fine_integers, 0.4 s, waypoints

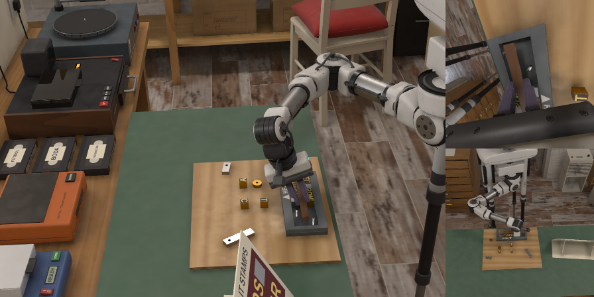R 571 -64 61, -34 8 -94, 91 -23 -35, 15. Base. Camera 1080 1266 1150, -19 -81 -55, -96 26 -5
57137,-6387,6062,-22479,-17534,3207,1504,0,0,0

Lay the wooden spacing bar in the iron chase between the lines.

57185,-6398,5704,-22462,-17546,3082,26,-4,13,1
